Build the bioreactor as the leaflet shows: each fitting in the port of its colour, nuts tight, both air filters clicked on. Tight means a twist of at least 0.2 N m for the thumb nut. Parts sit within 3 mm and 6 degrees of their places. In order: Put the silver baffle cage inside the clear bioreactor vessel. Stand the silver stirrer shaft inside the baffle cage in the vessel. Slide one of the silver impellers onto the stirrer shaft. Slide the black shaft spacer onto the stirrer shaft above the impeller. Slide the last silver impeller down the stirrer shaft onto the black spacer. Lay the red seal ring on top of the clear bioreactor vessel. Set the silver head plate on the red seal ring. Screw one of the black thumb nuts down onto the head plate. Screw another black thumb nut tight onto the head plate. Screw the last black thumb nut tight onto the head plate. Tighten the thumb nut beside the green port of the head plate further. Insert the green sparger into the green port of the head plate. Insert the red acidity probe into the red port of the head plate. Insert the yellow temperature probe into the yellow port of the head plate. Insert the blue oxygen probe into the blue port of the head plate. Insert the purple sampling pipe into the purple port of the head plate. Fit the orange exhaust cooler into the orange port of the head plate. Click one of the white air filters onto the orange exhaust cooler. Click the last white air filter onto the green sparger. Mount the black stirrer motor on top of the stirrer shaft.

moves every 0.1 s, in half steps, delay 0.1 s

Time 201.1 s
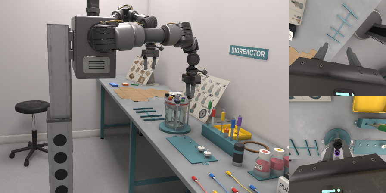C514 R569595631500600500544500410025e543507578 L511567696500600500423500436060e466478733

R498500498500558500500
hold
R498500498500502500500
hold
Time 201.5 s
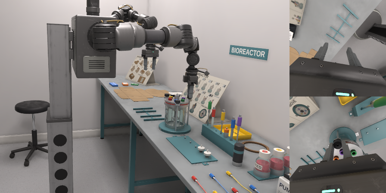C514 R569595631500600500509500400025e544509578 L511567696500600500423500436060e466478733

hold
R498500500500500500510
R498500500500500500506
hold
hold
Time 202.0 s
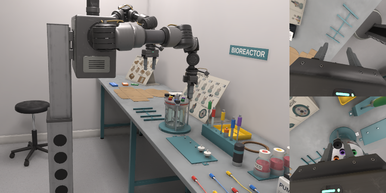C514 R569595631500600500508500400031e544509578 L511567696500600500423500436060e466478733

R500498500500490500500
R502498500500450500500
R500498500500404500500
R500500500500376500500e496470504
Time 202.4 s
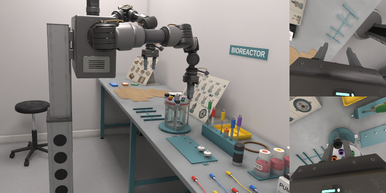C514 R569594631500600500528500404031e544509578 L511567696500600500423500436060e466478733

R500500498500368500500
R500500498500368500500
R500498500500370500500
R500498500500368500500
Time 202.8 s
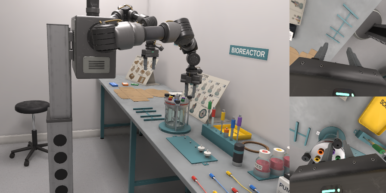C514 R569595631500600500592500460031e543503579 L511567696500600500423500436060e466478733

R500498500500368500500e496482504
R500498500500368500500e498492502
R498500500500370500500e500500500
R498502498500368500500e500500500
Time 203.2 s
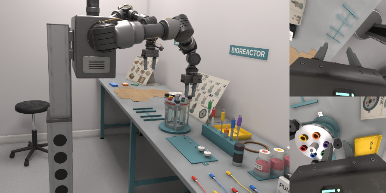C514 R569594631500600500589500546031e542500580 L511567696500600500423500436060e466478733

R500500498500368500500e500498500
R500500500500368500500e500498498
R500500500500368500500e500502500
R500500500500368500500e500502500
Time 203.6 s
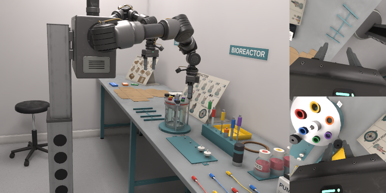C514 R569594631500600500520500598031e542500580 L511567696500600500423500436060e466478733

R500498500500368500500e500500500
R500500500500370500500e500500500
R500500500500370500500e500500500
R500500500500368500500e500498498
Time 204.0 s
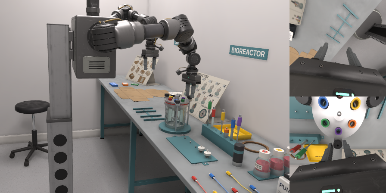C514 R569594631500600500437500578031e542500580 L511567696500600500423500436060e466478733

R500500500500368500500e500498498
R500498500500368500500e500496498
R500498500500368500500e500498500
R500500500500368500500e500500500
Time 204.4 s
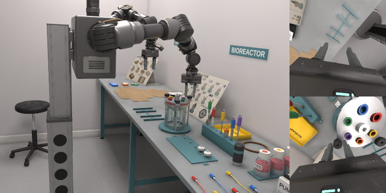C514 R569594631500600500400500500031e542500580 L511567696500600500423500436060e466478733

R500500500500368500500e500500500
R500500500500370500500
R500498500500378500482
R498498498500418500500
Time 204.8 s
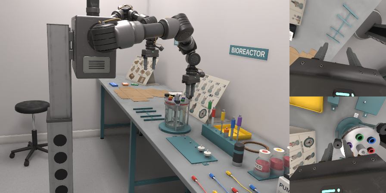C514 R569594631501600500437500423031e541499580 L511567696500600500423500436060e466478733

R498498498500462502500
hold
R500500498500508500500
R500500498500550500500
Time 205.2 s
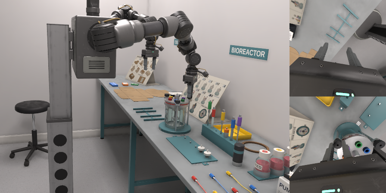C514 R569594631500600500459500409025e540496581 L511567696500600500423500436060e466478733

R500500500500598500500
R500500500500626500500
R500500498500632500500
R500500498500632500500
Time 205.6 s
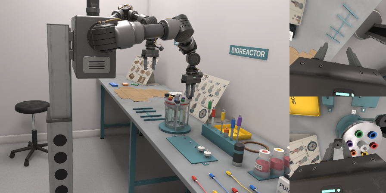C514 R569594631500600500412500452025e542500580 L511567696500600500423500436060e466478733

R500500498500632500500
R500500498500632500500
R498500498500632500500e502512498
R498500498500632500500e502502496
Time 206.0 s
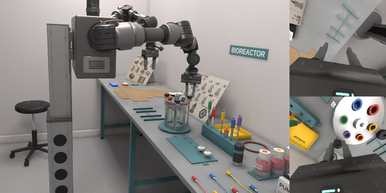C514 R569594631500600500408500538025e543506579 L511567696500600500423500436060e466478733

R498500498500632500500e502500496
R498500498500632500500e502502496
R498500500500630500500e502498498
R498500500500632500500e502498498
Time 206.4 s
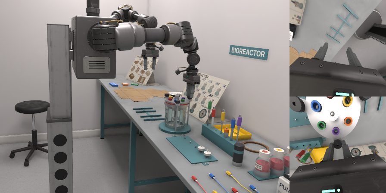C514 R569594631500600500472500596025e543506578 L511567697500600500423500436060e466478733

R498500500500632500500e502500498
R498500500500632500500e500500500
R498500500500630500500e500498500
R498500500500634500500e500498500
